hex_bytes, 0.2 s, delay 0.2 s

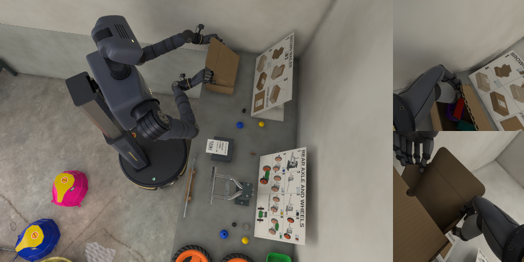R 104 1257 797, 96 28 -7, 29 -89 36, 15, tips 13 26 124, 15 68 125, 7 44 70, -9 41 63, -21 40 57. L 153 1247 1004, 77 40 -50, -46 -21 -86, 0, tips 16 -40 125, 21 -55 125, 4 -54 126, -12 -52 121, -28 -50 109. Base. Camera 1386, 0 94 35, 100 0 0

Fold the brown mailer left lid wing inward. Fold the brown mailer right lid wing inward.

7F97F37FD7BD8FE5D4D1F8008008008008008007F47FE81E80480080E800800800800800800800800800FEB800800800800800800800800800800800800800800800800800800
